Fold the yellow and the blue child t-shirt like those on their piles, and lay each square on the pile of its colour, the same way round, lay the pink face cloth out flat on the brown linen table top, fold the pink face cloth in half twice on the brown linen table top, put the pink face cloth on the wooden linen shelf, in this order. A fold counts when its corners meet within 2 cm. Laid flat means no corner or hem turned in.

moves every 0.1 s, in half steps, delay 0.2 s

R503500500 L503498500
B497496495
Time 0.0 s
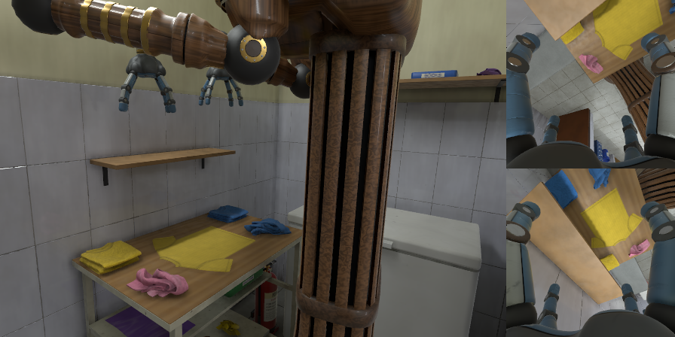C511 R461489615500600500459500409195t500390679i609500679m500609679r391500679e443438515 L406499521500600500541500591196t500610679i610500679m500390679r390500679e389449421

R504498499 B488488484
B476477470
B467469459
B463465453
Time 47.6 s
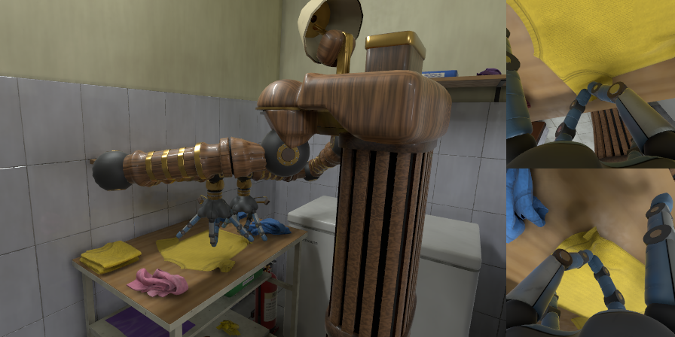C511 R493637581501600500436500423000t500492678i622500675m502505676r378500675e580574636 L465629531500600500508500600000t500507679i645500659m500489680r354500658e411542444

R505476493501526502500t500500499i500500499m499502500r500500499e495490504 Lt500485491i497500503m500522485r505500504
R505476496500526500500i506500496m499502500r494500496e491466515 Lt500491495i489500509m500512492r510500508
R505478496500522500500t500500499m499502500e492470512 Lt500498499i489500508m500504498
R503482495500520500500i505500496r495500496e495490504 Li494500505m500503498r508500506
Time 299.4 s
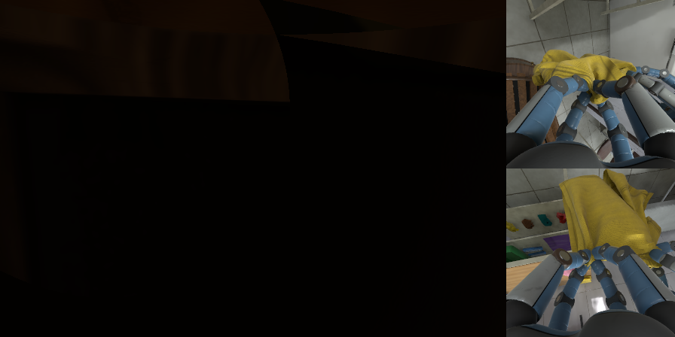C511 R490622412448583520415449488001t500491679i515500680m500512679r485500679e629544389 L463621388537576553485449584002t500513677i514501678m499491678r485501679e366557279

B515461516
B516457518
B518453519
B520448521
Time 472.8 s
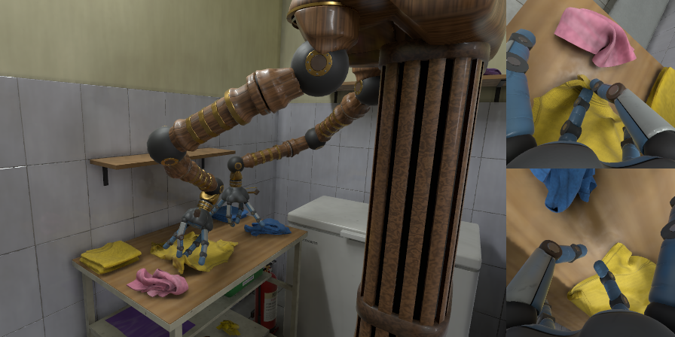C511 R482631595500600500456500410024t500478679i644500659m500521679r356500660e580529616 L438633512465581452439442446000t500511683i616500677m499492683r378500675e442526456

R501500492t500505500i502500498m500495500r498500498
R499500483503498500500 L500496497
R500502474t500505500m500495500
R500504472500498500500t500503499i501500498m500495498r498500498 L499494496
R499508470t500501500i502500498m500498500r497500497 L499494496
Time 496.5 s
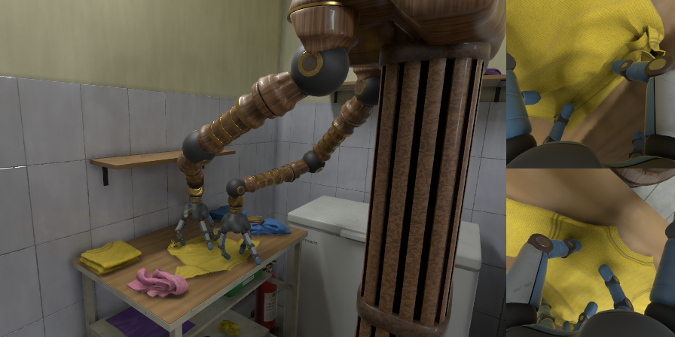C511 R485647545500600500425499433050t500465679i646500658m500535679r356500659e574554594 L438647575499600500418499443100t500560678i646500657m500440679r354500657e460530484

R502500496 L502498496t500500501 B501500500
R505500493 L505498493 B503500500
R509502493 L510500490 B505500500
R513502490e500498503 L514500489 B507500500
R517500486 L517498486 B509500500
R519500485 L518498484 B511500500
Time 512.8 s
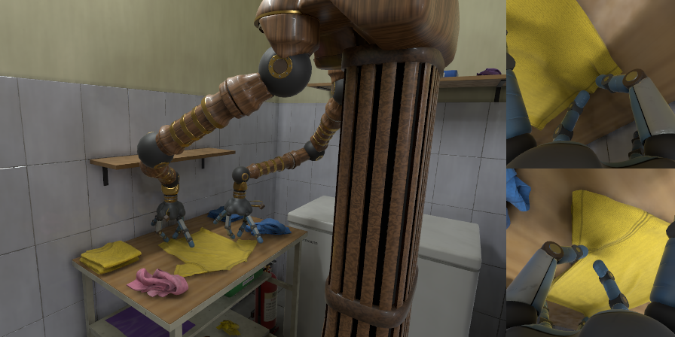C511 R484641580494600497434493425020t500480679i646500658m500520679r354500657e580543624 L410644574497600509437506423020t500523678i644500659m500484678r355500658e428531472

R477498516501498502500 L499498493502500499500t500500501i501500499m500500501r499500499
R476498514 L499498493t500498499i498500502m500503499r497500497
R474500515 L498498491t500500501i501500499m500497501r495500496
R471500515498498501500 L498498491t500500501
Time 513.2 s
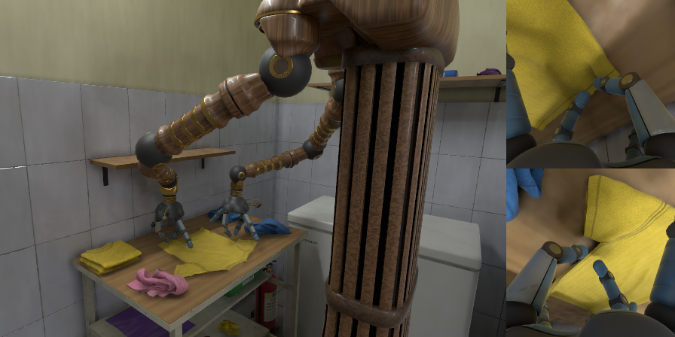C511 R479640584493600497436493424020t500480679i646500658m500520679r354500657e577542624 L409644572498599510436507423018t500520678i645500659m500483678r358500661e428531471

R470500516e473492501 L497498492500500497500r497500497
R468500518e470492501 L498498494r496500496
R468500518501500502500e470496498 L498500494r496500496
R468500518e471496495 L499500493500502500500r495500496
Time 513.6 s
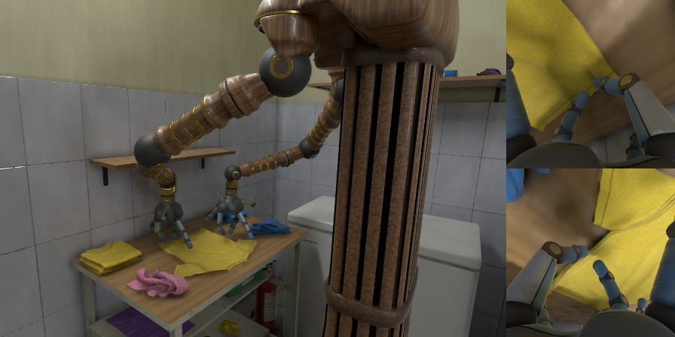C511 R472641588493600496436492423020t500480679i646500658m500520679r354500657e571541624 L408644571500599510436508423020t500520679i645500658m500481678r358500661e428531469

R467502516500500503500e469496494 L499498493
R466502515 L499498493502500499500r496500496
R464500516500498503500 L501500494r499500499
R464500516 L499500496
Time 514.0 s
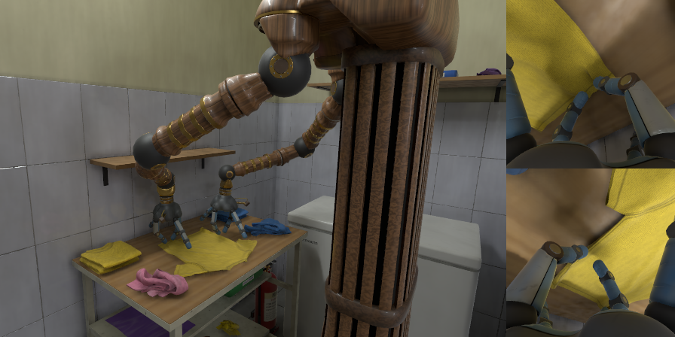C511 R464642592492600495436491423020t500480679i646500658m500520679r354500657e565540623 L408644570500599510435508424020t500520679i646500658m500480679r355500658e427531468

R466502515 L499498496
R466502512 L501498494
R466502512501500502500 L501500494502502499500
R466502512
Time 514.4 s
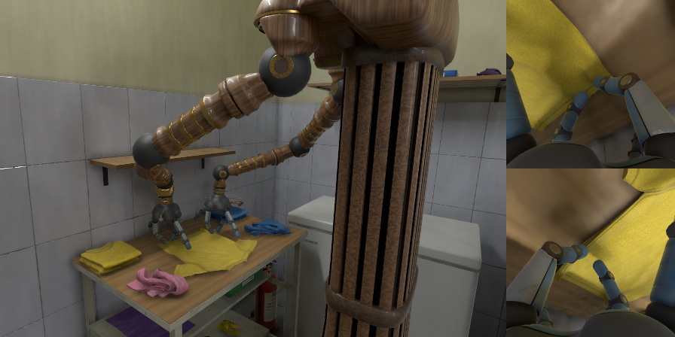C511 R456643596491599495437490423020t500480679i646500658m500520679r354500657e559540621 L408644570500599511436509424020t500520679i646500658m500480679r354500658e427532468

R465502510 L499498496
R466500509500498503500
R468500508 L500498497
R471502508
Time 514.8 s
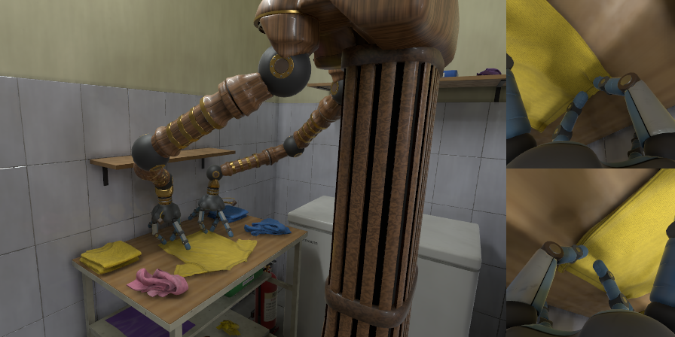C511 R448643599491599495437490423020t500480679i646500658m500520679r354500657e552539619 L407644569501599511435509425020t500520679i646500658m500480679r354500658e427532467

R472502507e463492489 L502500496
R474500505
R477500506 L500498497502500499500
R487500500
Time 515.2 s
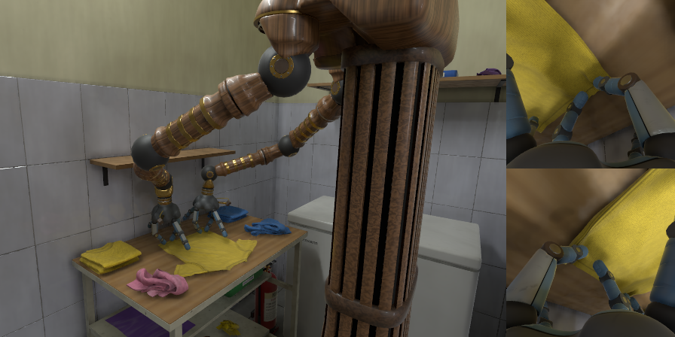C511 R441644601490599494438489422020t500480679i646500658m500520679r354500657e545538617 L407645569501599511435509425020t500520679i646500658m500480679r354500658e427532467

R499498498501500502500
hold
hold
hold
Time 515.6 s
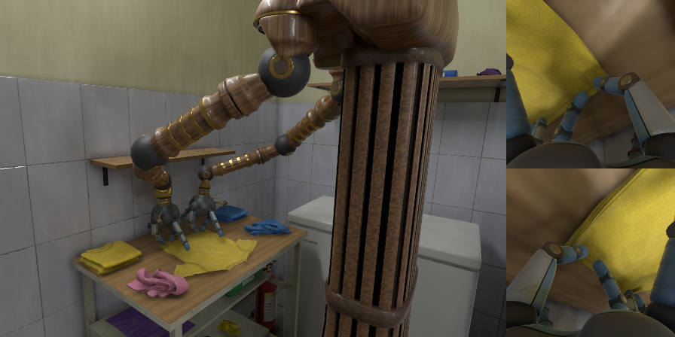C511 R438644601490599495438489422020t500480679i646500658m500520679r354500657e544538616 L407645569502599512435510425020t500520679i646500658m500480679r354500658e427532466

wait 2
R502500499
hold
R502498499
hold
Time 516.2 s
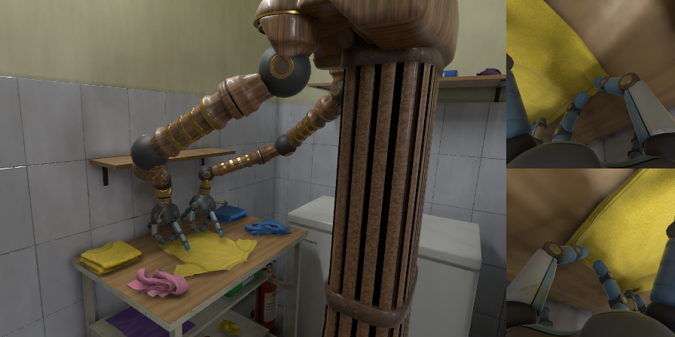C511 R438645601490599495438489422020t500480679i646500658m500520679r354500657e544538616 L407645569502599512435510425020t500520679i646500658m500480679r354500658e427532466

hold
R500500500 L502500499
R499502498 L502504499
R499504498 L502504499
R499504498 L502504499
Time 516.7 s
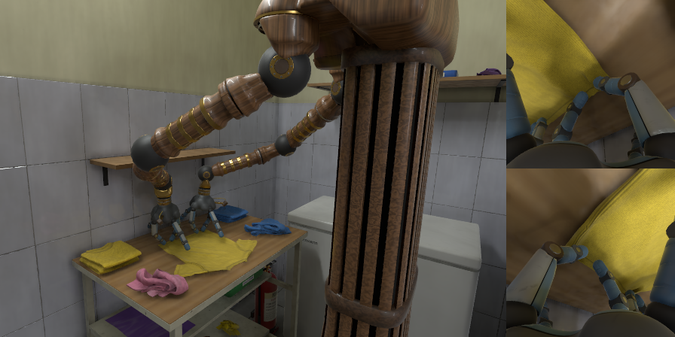C511 R438645602490599495438489422020t500480679i646500658m500520679r354500657e543538616 L407645569502599512435510425020t500520679i646500658m500480679r354500658e427533467

R499504498 L503504498
R497502500 L503506498
R497502500 L500504497
R499502498 L500502497
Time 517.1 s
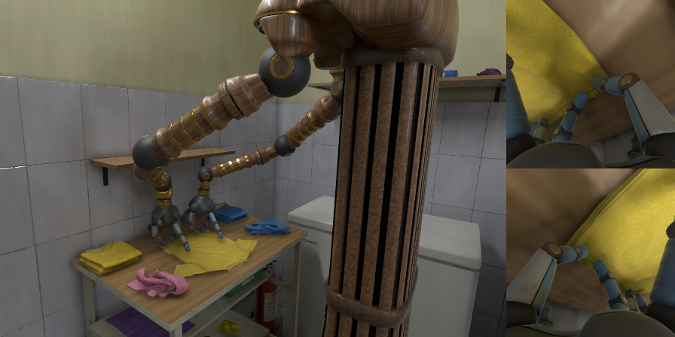C511 R437646602490599495438489422020t500480679i646500658m500520679r354500657e542538615 L407647569502599512435510425020t500520679i646500658m500480679r354500658e428533467

hold
R501498502 L502500499
L500500497
R504498502
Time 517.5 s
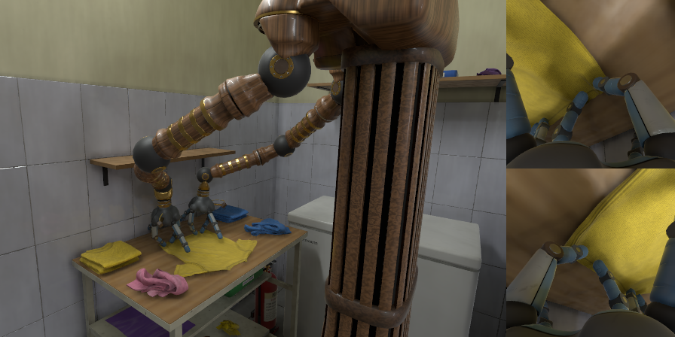C511 R437647602490599495438489422020t500480679i646500658m500520679r354500657e542539614 L407647569502599512435510425019t500519678i646500658m500480679r354500658e428533467

R504498502 L499500496
R505498503 L498500494t500502501
R507498505 L497500492
R508500507 L495500491
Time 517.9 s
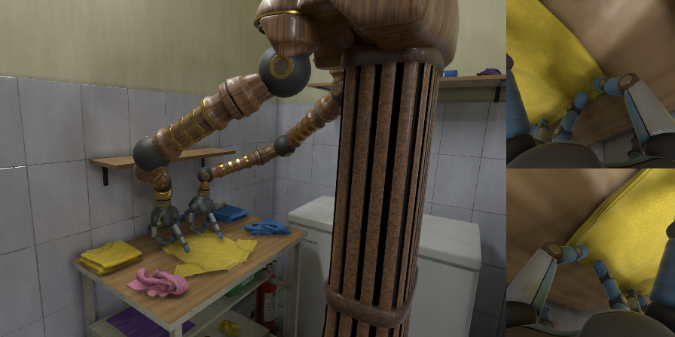C511 R437647603490599495438489422020t500480679i646500658m500520679r354500657e542539615 L407647568502599512435510425019t500518678i646500658m500480679r354500658e428533467

R508500507 L495500491
R508498507 L495500491t500503502
R508498507 L495500491t500504502
R509498508 L495500491
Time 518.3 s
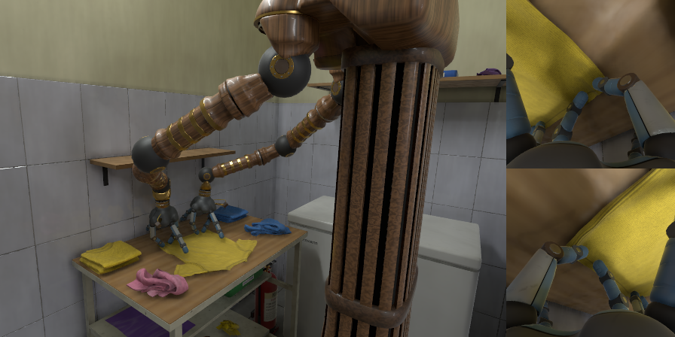C511 R439647604490599495438489422019t500481679i646500658m500520679r354500657e544539615 L405647567502599512435510425018t500518678i646500658m500480679r354500658e428533466

R510498510 L494500489t500505502
R510498510 L494500489
R509498508 L495500491
R508498507 L495500491
